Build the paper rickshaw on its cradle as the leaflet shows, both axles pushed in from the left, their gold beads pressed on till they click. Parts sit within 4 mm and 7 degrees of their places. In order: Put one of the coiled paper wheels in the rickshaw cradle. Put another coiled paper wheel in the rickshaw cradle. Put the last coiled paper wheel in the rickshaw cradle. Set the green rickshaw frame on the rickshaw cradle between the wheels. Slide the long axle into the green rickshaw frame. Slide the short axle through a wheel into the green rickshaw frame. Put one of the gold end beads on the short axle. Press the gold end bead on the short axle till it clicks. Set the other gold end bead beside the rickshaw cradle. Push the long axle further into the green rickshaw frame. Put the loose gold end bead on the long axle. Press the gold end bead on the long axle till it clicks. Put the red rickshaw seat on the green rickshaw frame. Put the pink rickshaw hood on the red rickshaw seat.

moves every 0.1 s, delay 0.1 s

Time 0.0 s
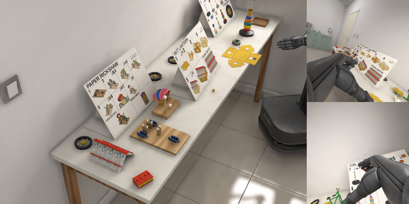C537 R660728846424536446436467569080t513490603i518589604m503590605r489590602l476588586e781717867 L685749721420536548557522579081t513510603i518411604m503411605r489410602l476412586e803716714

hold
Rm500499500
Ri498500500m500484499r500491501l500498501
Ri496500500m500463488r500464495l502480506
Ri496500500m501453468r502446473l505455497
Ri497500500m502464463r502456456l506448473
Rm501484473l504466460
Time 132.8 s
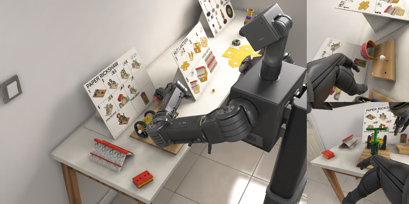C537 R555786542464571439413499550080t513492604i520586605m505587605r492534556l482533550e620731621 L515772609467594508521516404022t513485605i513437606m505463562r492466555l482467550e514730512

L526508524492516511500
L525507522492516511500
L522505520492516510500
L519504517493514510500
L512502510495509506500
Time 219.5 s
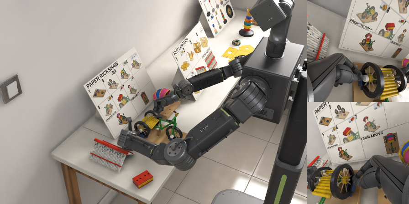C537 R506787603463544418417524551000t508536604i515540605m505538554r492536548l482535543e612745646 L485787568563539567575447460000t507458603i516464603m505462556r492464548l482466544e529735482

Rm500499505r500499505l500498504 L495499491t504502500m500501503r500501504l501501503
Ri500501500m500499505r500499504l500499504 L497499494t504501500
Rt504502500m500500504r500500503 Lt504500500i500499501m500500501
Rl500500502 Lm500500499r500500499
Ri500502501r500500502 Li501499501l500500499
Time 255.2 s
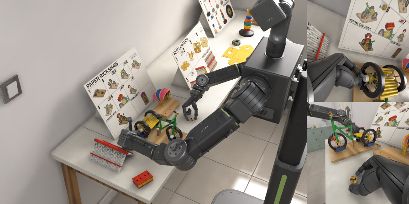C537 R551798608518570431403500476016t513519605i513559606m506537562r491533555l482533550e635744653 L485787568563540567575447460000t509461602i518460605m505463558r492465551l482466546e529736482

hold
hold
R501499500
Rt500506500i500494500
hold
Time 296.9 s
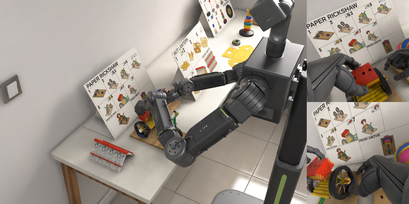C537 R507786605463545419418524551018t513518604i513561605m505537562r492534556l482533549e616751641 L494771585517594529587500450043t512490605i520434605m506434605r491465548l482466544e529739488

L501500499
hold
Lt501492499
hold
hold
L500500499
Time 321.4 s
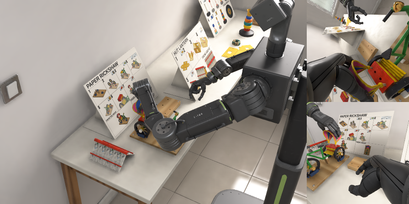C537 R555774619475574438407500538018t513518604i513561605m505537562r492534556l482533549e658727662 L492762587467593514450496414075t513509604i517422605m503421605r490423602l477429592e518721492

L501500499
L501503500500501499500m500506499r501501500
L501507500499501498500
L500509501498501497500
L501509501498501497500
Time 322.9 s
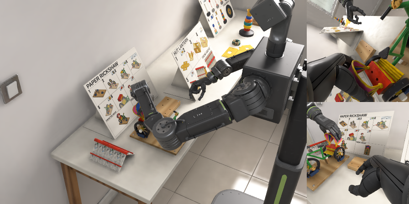C537 R555774619475574438407500538018t513518604i513561605m505537562r492534556l482533549e658727662 L492766588471595513448496414075t513509604i517422605m503421605r490423602l477429592e518722494

Lt499501499i500498500m500498500r500497500l501500500
Lt499502499m500498500r500497500l500497500
Lt500506497i500493500m500493500r500493500l500494498
Lt500511494i500484495m500484496r500484496l499485494
Li500485494l500482490
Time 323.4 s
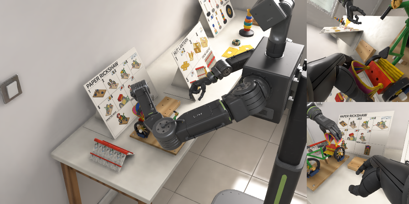C537 R555774619475574438407500537018t513518604i513561605m505537562r492534556l482533549e658727662 L492765587471595513448496414081t512514601i517415605m503414605r490416602l477424591e518722494

L501497500t499505497i500491495m500491496r499489496l500484490
L501486499t501500500i500493496l500491494
L501474499t502497501l499495496e495488499
L502463495l499497498e493482496
L503458489t502499501l499497498
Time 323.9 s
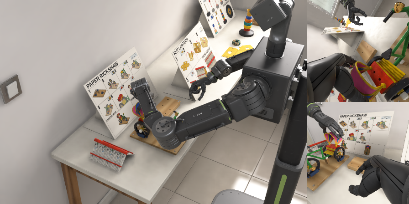C537 R555774619475574438407500537018t513518604i513561605m505537562r492534556l482533549e658727662 L492760588471595513448496414081t513519598i517404601m503402601r489402598l477407582e516719494

L504458475
L506460462t499500501l500499499
L508462455t498500500
L508465455
L507472463
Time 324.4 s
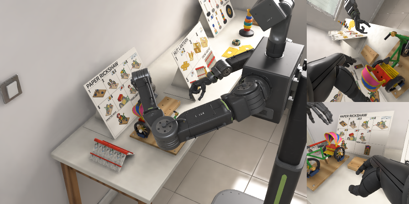C537 R555774619475574438407500537018t513518604i513561605m505537562r492534556l482533549e658727662 L495741574471595513448496414081t513519599i517404601m503402601r489402598l476405581e517711479

L505479473
L503488484
hold
hold
hold
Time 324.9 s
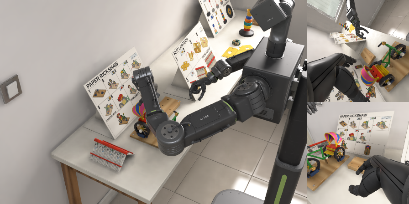C537 R555774619475574438407500537018t513518604i513561605m505537562r492534556l482533549e658727662 L497734565471595513448496415081t513519599i517404601m503402601r489402598l476405580e519708473

hold
hold
L502500500
hold
hold
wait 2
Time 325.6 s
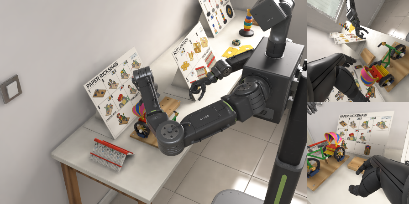C537 R555774619475574438407500537018t513518604i513561605m505537562r492534556l482533549e658727662 L497735565471595513448496415081t513519599i517404601m503402601r489402598l476405580e519708473

hold
hold
hold
hold
hold
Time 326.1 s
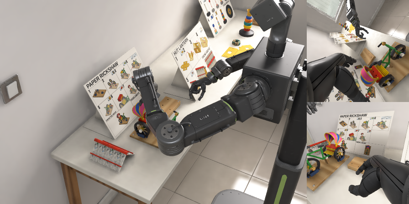C537 R555774619475574438407500538018t513518604i513561605m505537562r492534556l482533549e658727662 L497735565471595513448496415081t513519599i517404601m503402601r489402598l476405580e519708473

done
